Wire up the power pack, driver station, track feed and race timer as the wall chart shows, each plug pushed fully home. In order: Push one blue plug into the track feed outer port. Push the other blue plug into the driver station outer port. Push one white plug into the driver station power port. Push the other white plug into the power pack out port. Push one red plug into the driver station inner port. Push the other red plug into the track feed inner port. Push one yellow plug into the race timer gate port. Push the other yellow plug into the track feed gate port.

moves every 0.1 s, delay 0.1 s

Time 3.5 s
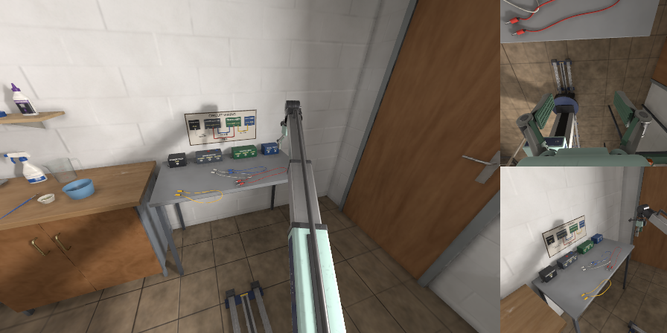C529 R554594480500600500595500530096e552546457

hold
B503500500
B510500500
B520500500
B530500500
B540500500
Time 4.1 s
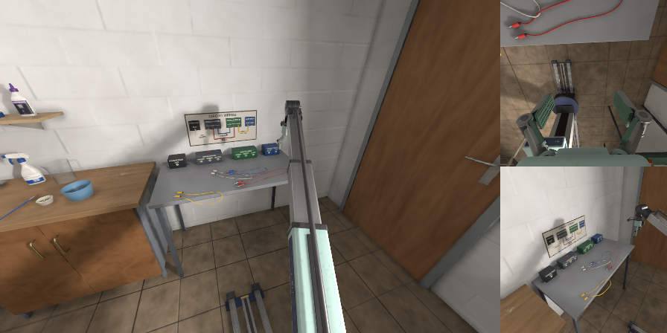C529 R554593480500600500595500530096e552546456

B549500501
B556500501
B562500501
B567500500
B571500500
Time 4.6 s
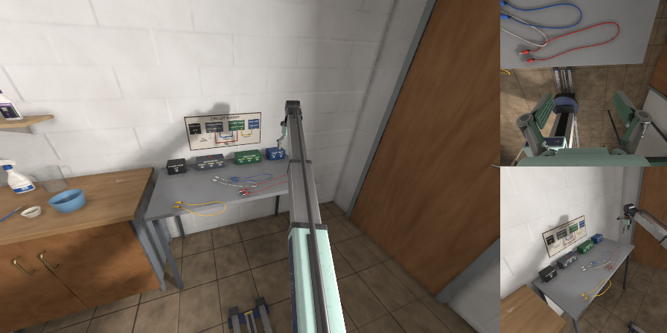C529 R554594480500600500595500530096e553546454

B573500500
B573501501
B571501501
B568500501
B564499500
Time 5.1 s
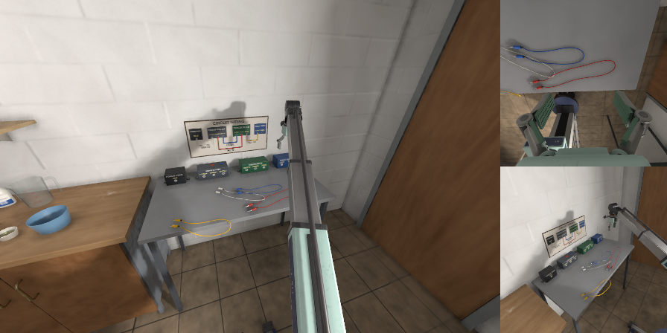C529 R554594480500600500595500530096e553546454

B559500500
B553500500
B545500501
B535500501
B525500500
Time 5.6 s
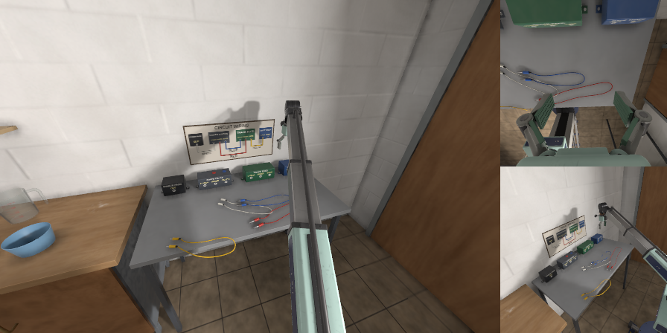C529 R554594480500600500595500530096e552546455

B515500500
hold
hold
hold
hold
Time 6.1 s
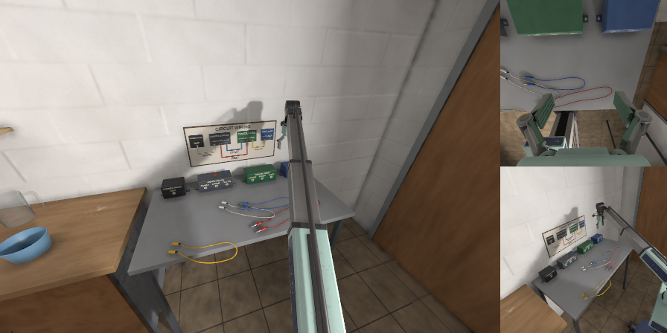C529 R554594480500600500595500530096e552546457

hold
hold
R491508495500494500495
R481517489500488500486
R467529480500479500500
R458536474500473500477
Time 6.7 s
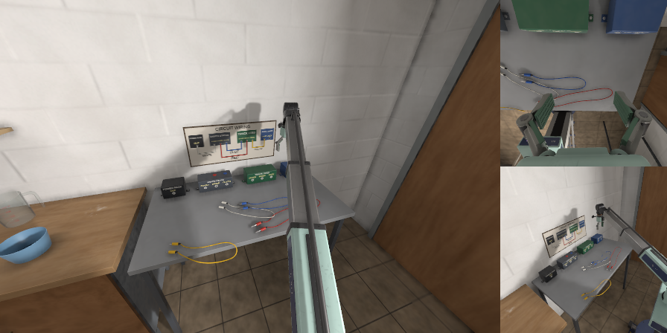C529 R552596479500600500594500535096e550549456

R453541471500469500500
R451542470500468500492
R451543470500468500500
R451543470500468500491
R451543470500468500500
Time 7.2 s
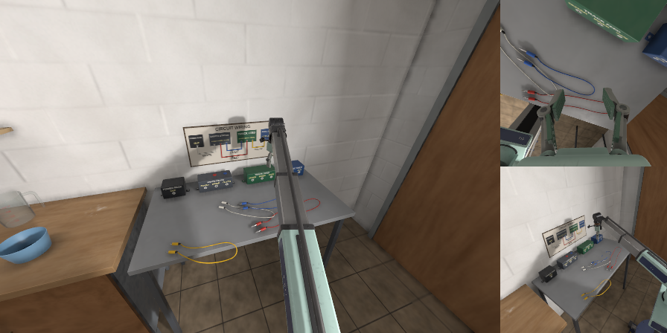C529 R531614465500600500567500574062e533564443

R451543470500468500490
R450542470500468501500
R451543470500469501491
R451543470500469501500
R451543470500469500493
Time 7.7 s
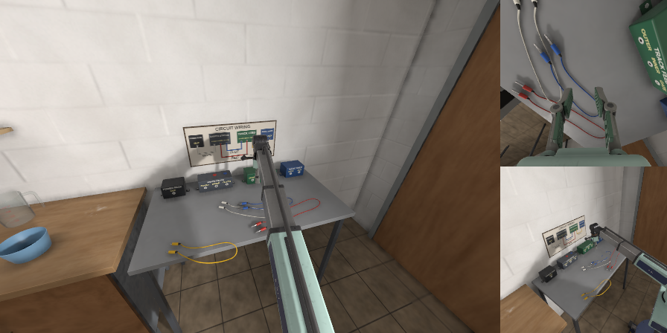C529 R509633452500600500525500597038e514581430

R454540472500470500500
R459536475500473500497
R468528481500479500500
R477519486500485500500
R488510493
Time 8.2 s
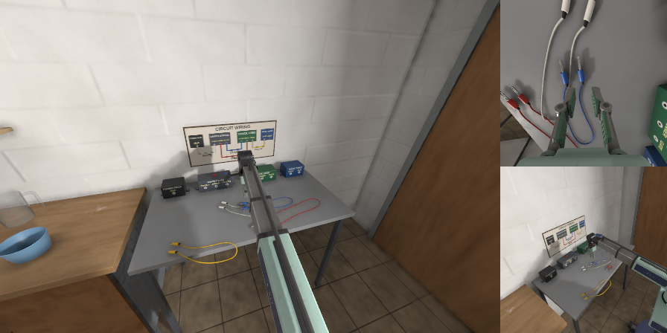C529 R492649442500600500486500599028e498596418

R495504497
hold
hold
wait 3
R503510501500498501495
R505520502499496501494
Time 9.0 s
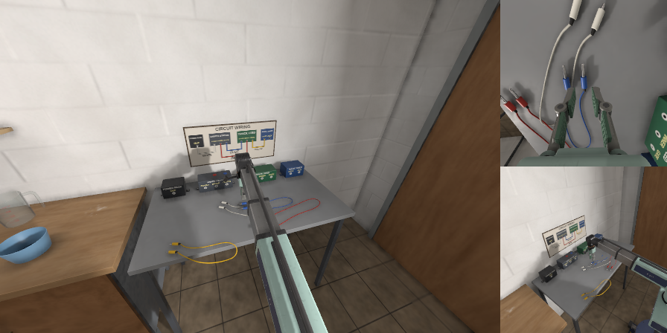C529 R490650440500600500481500598028e496598416

R505529502
R504530501
R502526500500499500500
R501521500
R500513500
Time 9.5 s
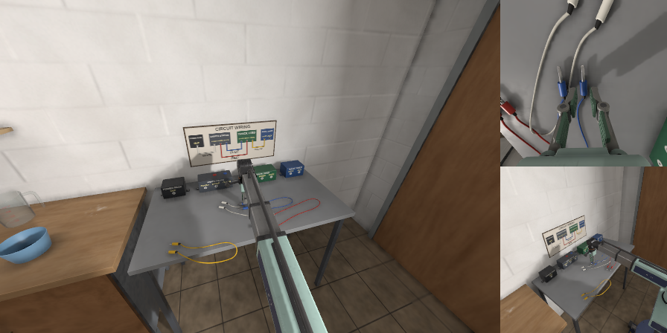C529 R492661441499600499478501598022e498607417

hold
hold
hold
R500500500500500500478
hold
hold
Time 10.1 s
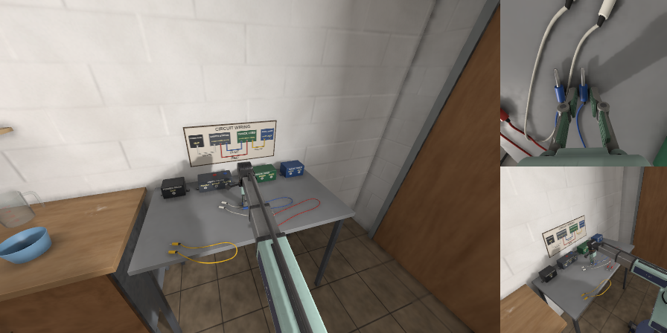C529 R492664441499600499477501597022e498610417

hold
hold
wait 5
R500488500
R501475502500501500500
R504464507500505500500
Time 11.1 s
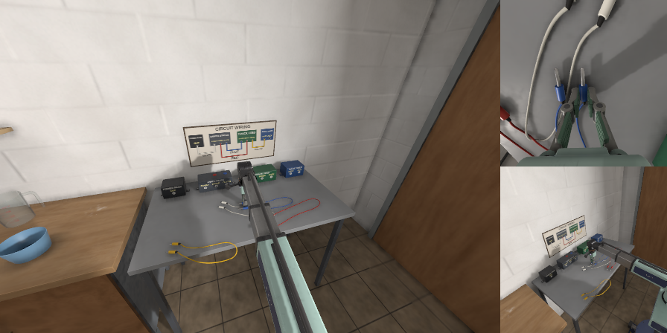C529 R492663441499600499477501597012e498609417

R508462513500511500500
R510471517500520500500
R511482518500527500500
R512493519500532500500
R513498521500534500500
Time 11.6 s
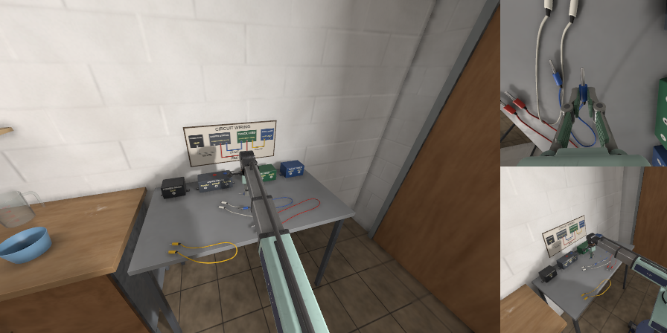C529 R495650447499600500502500600012e500598422

R514500523501535500500
R514502524501535500500
R515502524501534501500
R515503524500534501500
R514503524500534501500
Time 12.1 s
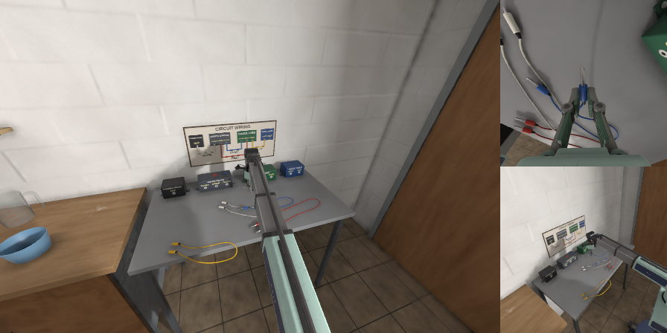C529 R501650456499600501551500586012e505597431

R513503524500534500500
R512504523501535500500
R511504521501534500500
R508505519501533500500
R507505519500529500500
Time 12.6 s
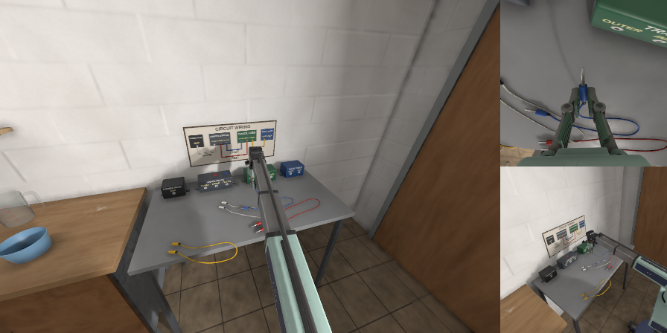C529 R506651465499600502584500555012e510599440

R506508523500520500500
R505512528
R502514527
R499514522
R498509513
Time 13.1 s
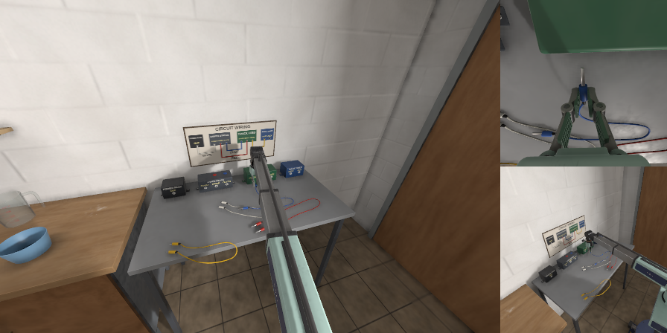C529 R508656477499600502595500530013e511602450

hold
hold
R500500499500501501500
hold
hold
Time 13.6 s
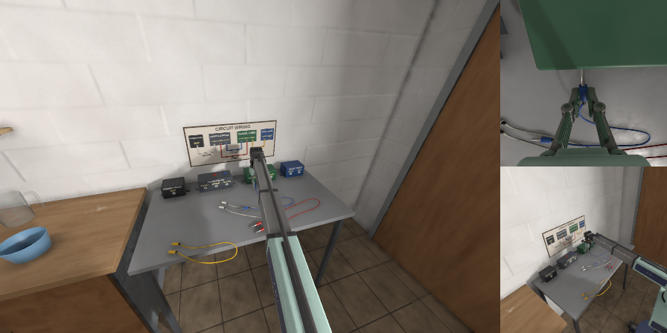C529 R507658479499600502595500530012e511604453

R501500500500500500500
hold
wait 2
R500499501
R499499503
R499499505500500499500
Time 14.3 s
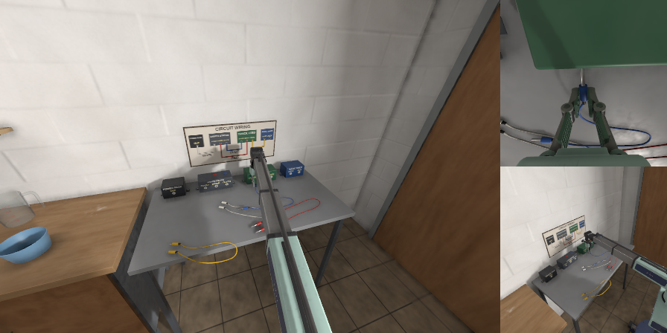C529 R508658479499600502596501530012e511604453

R499499506
R499499507
R498499507
R498500507
R498500506
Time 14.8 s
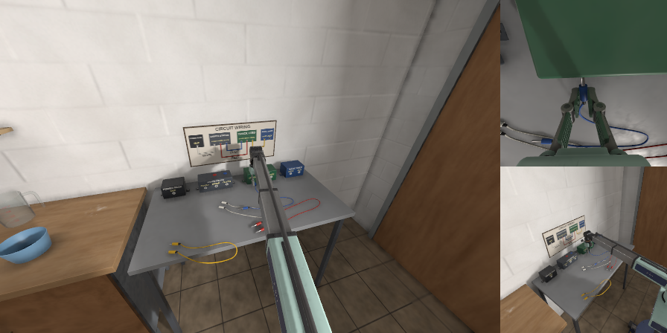C529 R507657481499600502596500530012e511603455

R498500506
R498500507
R498500507
R498500507
R498500508
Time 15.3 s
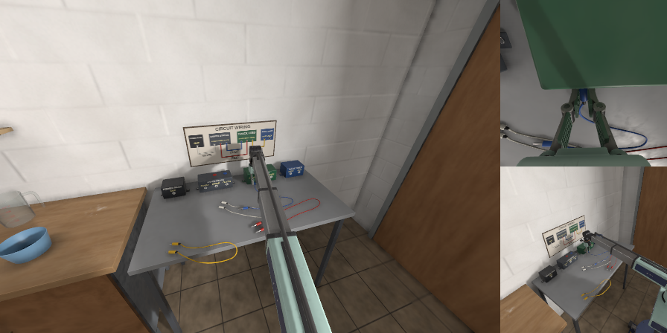C529 R506657484499600502596500530012e510604458

R498500509
R498500509
R498500508
R497500509
R497500511
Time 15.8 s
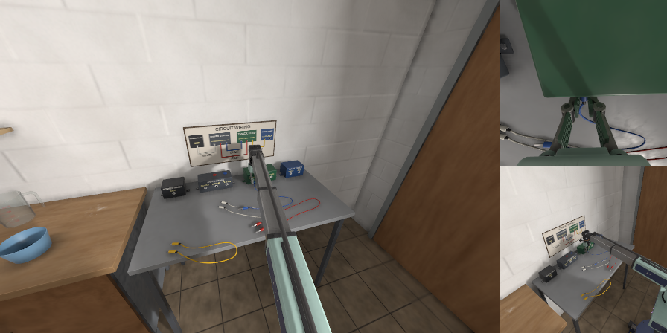C529 R506657486500600501595500530012e509604461

R497500512
R496500513
R497500512
hold
hold
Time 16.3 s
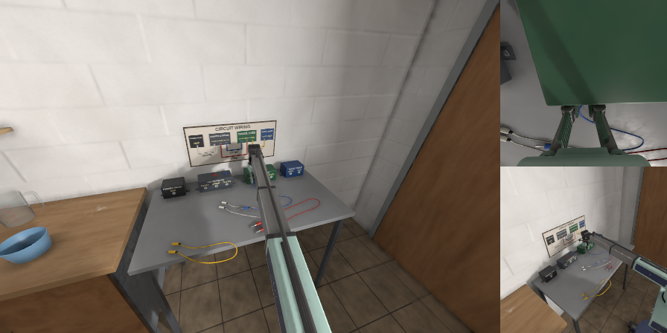C529 R505657489500600501596500530012e508603464

R499500505
R500500503
R500500501
R501500499
R501500498
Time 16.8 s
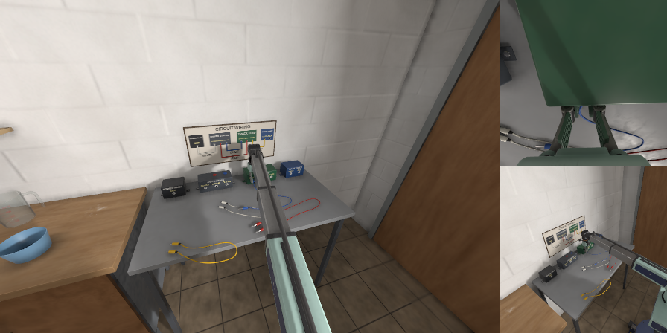C529 R505657489500600501596500530012e508603464

hold
hold
R501500499500500500515
hold
hold
hold
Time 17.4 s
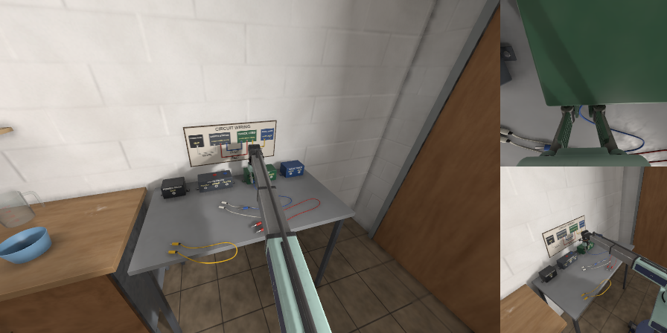C529 R505657489499600502595500530015e509603463

hold
hold
R500495497
R502486491
R503477481500497500500
R502472471500492500500
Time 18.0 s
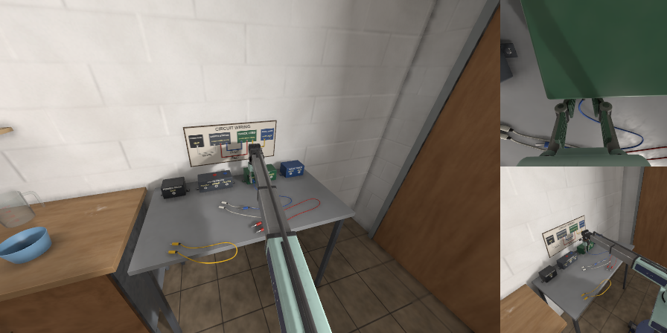C529 R505655487499600502595500530028e509602462

R499476464500484500500
R495486462500476500500
R491495462500471499500
R489500462500468499500
R488502462499467499500
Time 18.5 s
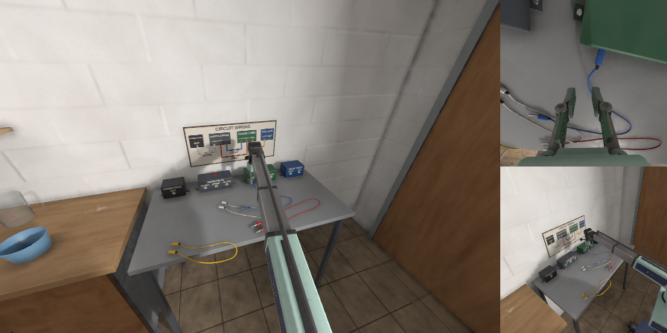C529 R504647472499600502583499556028e509595448

R488502461499466500500
R488503461499466500500
R488503461499466499500
R488503461500466499500
R488503462500467499500
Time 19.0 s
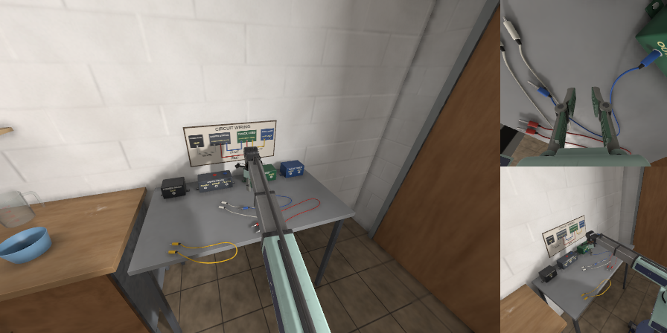C529 R499648455499600501546499589028e504596432

R488502462499467500500
R488502462499467500500
R488502463499467500500
R489502465500470499500
R491502471500475499500
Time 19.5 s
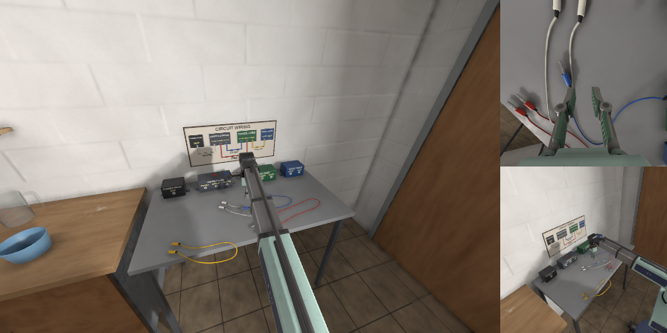C529 R494650439500600500498500600028e500597416

R493502478499481499500
R496501486499488500500
hold
hold
hold
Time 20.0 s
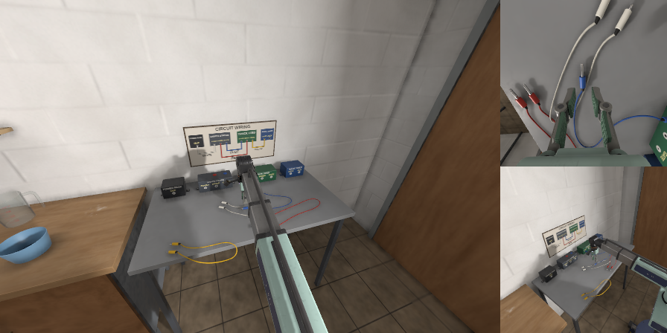C529 R492650431500600500476500597028e498598408

R500500500500500500500
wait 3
R504510500500501500496
R507520500500501500494
R508528500
R506528500500501500500
R503525500
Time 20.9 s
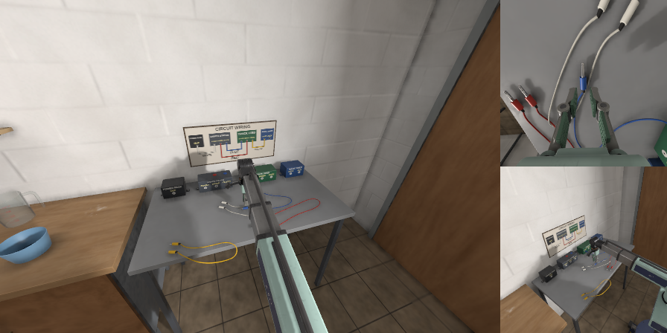C529 R494655431500600500477500597022e499603407

R501520500
R500513500
hold
R500502500
hold
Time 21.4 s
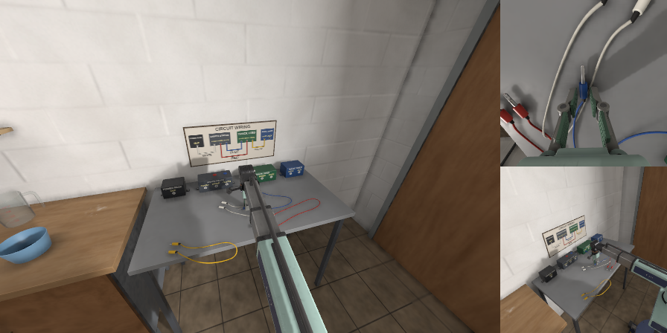C529 R495663431500600500477500597022e500609407

R500500500500500500478
hold
hold
hold
hold
hold
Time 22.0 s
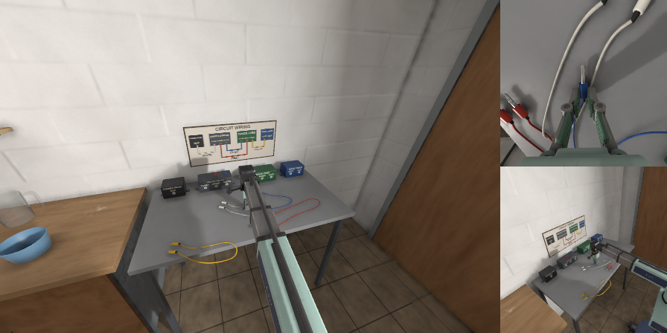C529 R495663431500600500477500597013e500609407

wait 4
R500488501
R499475502500501500500
R494463506500505501500
R489462510500511501500
R485471514500520500500
R484483516500528500500
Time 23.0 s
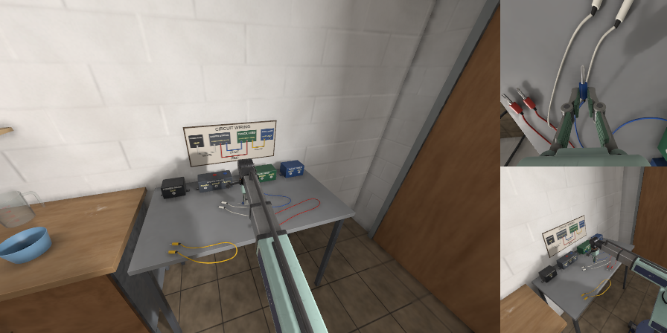C529 R493653433500600500482500598013e499601409

R483493517500533500500
R481498519500534501500
R479500520500534501500
R478502521501534501500
R479502521501535500500
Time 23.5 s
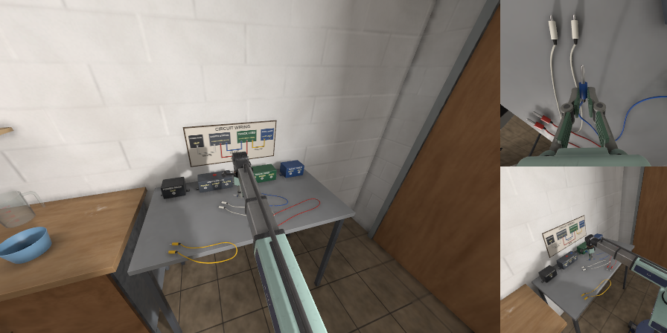C529 R485649440499600500527500596013e492597417

R479502521501535500500
R479502521500535500500
R479503521500535501500
R481504520500535501500
R483505519500534501500
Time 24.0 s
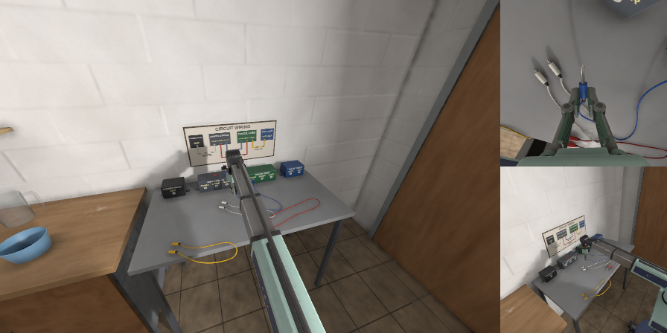C529 R476650449500600501571500570013e484597425

R485505518500532501500
R486505517500529500500
R485508521501520500500
R484512525
R485514525
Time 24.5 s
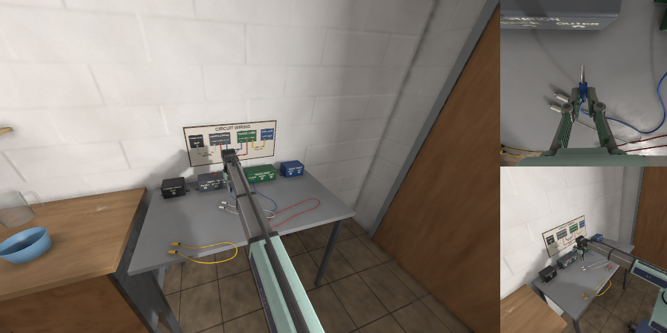C529 R470652456499600501594500535013e477599433

R490513520
R495509512
hold
hold
hold
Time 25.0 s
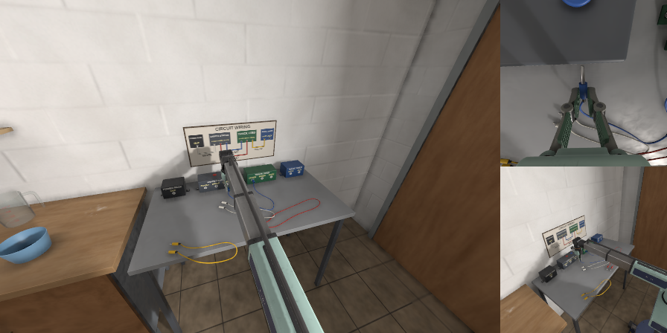C529 R465657465500600502595500530013e473603440

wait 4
R499499501
R498499503499501500500
R498499506
R498500507
R498500507
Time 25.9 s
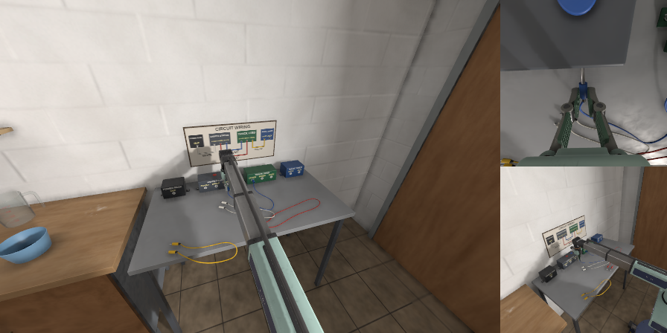C529 R465656466500600501596500529013e473603441

R498500507
R498500507
R498500507
R498500507
R497500507
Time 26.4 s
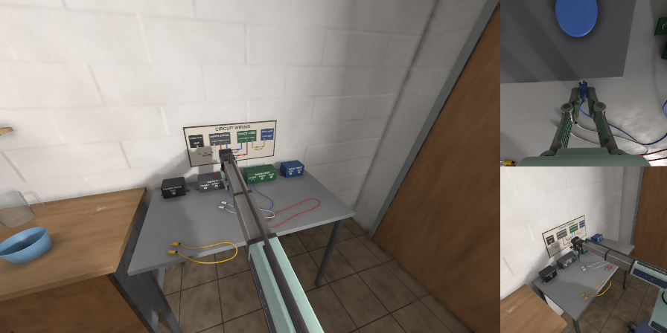C529 R464657469500600501596500529013e472603444

R498500507
R498500507
R498500508
R497500509
R497500509
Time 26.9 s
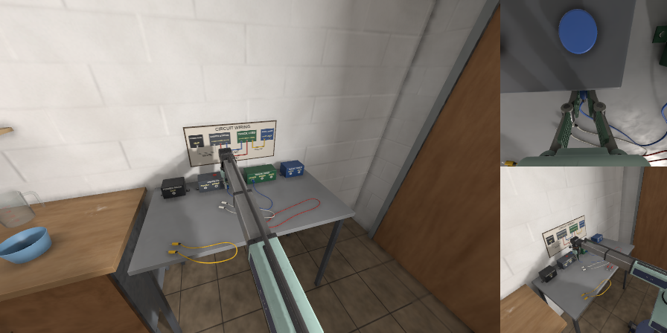C529 R463657472500600501596500529013e471603447

R497500508
R497500510
R497500511
R496501513
R496501512
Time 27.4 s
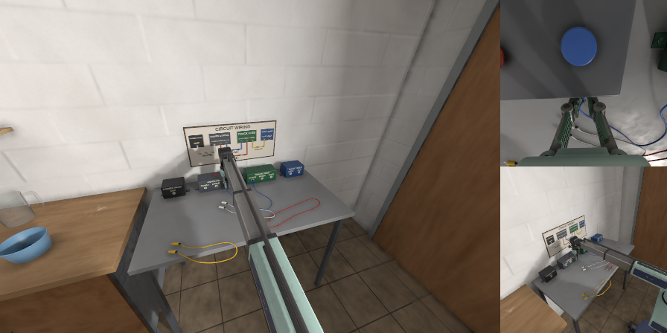C529 R462656474500600500596500529013e470603450

R497500510
hold
R498501505
R499501503
R499501501
R500500499
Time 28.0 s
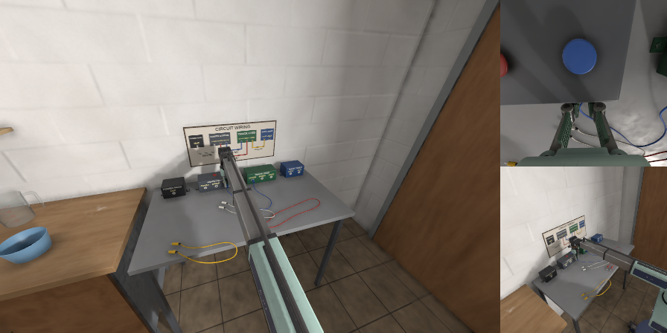C529 R462656475500600500596500529013e470603452

R500500498
hold
R501500498
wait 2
R500500498500500500515
hold
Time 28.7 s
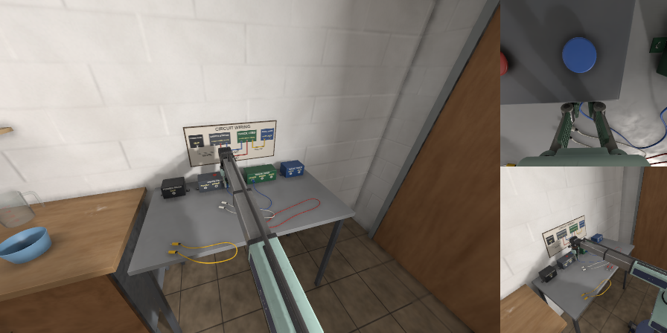C529 R462657475499600501596500529013e470603450

hold
hold
hold
hold
R502494496
R504483489
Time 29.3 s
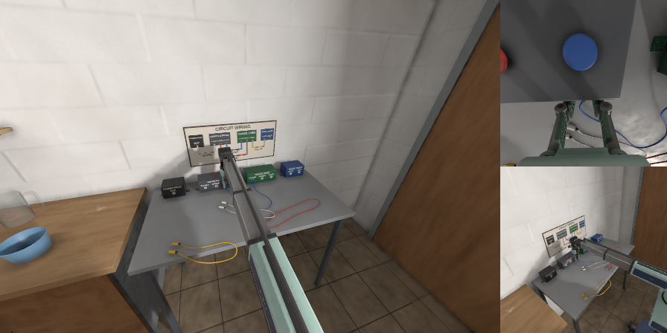C529 R462657474499600501596500529028e470603450

R504475479500495500500
R503473471500488500500
R500481467499479500500
R498490468499471500500
R496498470499466500500
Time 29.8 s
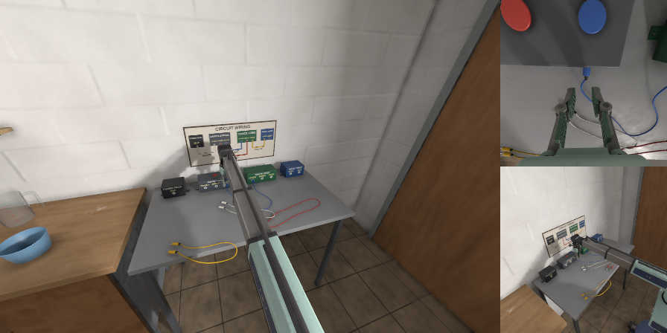C529 R463648466499600501592500540028e472596442

R495503471500464499500
R494505470500464499500
R494505470500464499500
R494505471499464500500
R495505473499466500500
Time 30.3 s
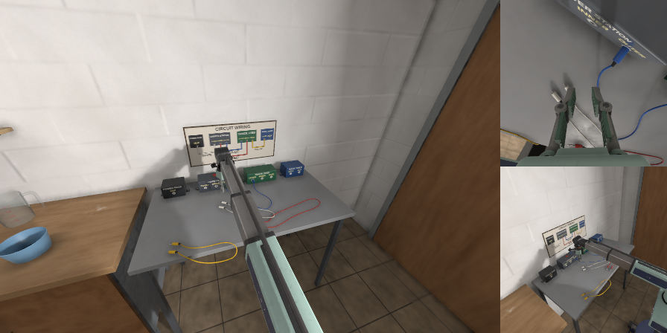C529 R461648454500600501564500577028e470596429

R495504477499472500500
R496503483499479500500
R497501489500487500500
R499501495
R500500498500498500500
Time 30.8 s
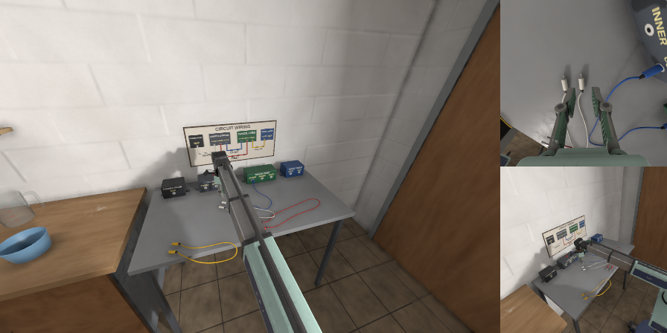C529 R459650444500600499525501597028e469598421

R500500500
hold
hold
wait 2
R504511498500500500495
R507521497501501500494
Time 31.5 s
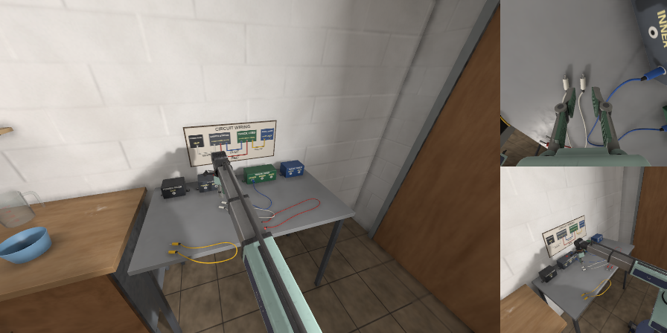C529 R459650443500600499523501597028e469598421

R508530496
R506530497
R503527499
R501522500
R500513500
